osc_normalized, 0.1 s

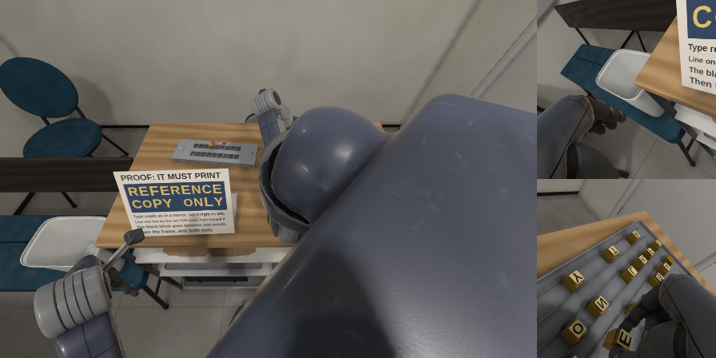R 251 -624 70, 0 -3 -100, -65 -76 2, 5, tips 15 32 125, 16 61 125, 6 44 67, -10 41 61, -21 40 55. L 428 3 97, 0 0 -100, -100 0 0, 96, tips 15 12 123, 21 -106 124, 4 -106 125, -13 -107 122, -28 -104 102. Base. Head -62 54. Camera 67 -67 639, 27 -52 -81, -88 -47 0

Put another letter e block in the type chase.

[0.094, 0.041, 0.011, -0.017, -0.009, 0.172, 1.00, 0.000, 0.000, 0.000, 0.000, 0.000, 0.000, 0.000, 0.000, 0.000, 0.000, 0.000, 0.000, 0.000, 0.000, 0.000, 0.000, 0.000, 0.000, 0.000, 0.000, 0.000, -1.00, 0.000, 0.000, 0.000, 0.000, 0.000, 0.000, 0.000, 0.000, 0.000, 0.000, 0.000, 0.000, 0.000, 0.000, 0.000, 0.000, 0.000, 0.000, 0.000, 0.000]
